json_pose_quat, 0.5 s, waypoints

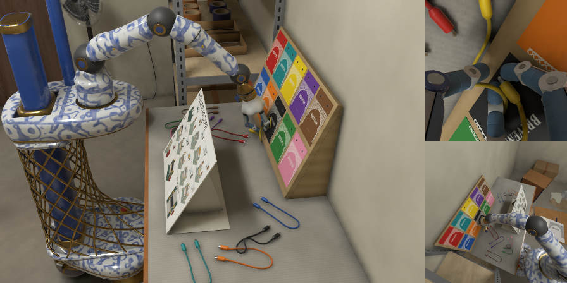R 686 -135 58, 37 0 -93, 93 0 37, 14, tips 0 -17 146, 13 7 146, -13 7 146. Base. Camera 328 -1496 963, 10 81 -57, 99 -12 -1
{"arm": {"position": [0.686, -0.135, 0.058], "rotation": [0.133, 0.694, 0.694, 0.136], "gripper": 0.014, "thumb": [0.000, -0.017, 0.146], "index": [0.013, 0.007, 0.146], "middle": [-0.013, 0.007, 0.146]}, "base": [0.000, 0.000, 0.000]}

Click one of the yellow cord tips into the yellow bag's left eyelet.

{"arm": {"position": [0.689, -0.135, 0.057], "gripper": 0.021, "index": [0.016, 0.010, 0.148], "middle": [-0.017, 0.011, 0.148]}}
